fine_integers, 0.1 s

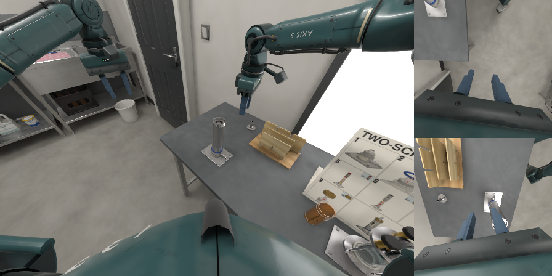R 554 -110 273, 1 0 -100, -90 45 -1, 36. L 540 320 329, 0 0 -100, -58 81 0, 40. Base. Head 3 45. Camera 111 4 551, 71 4 -70, 5 -100 0
55441,-11036,27251,-16502,26639,-38,3606,53975,32010,32862,-9568,29905,37,4036,0,0,0,524,7799

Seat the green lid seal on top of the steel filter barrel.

55301,-16106,28319,-15205,27438,4,56,53975,32038,32860,-9570,29902,42,4036,2,9,4,532,7794
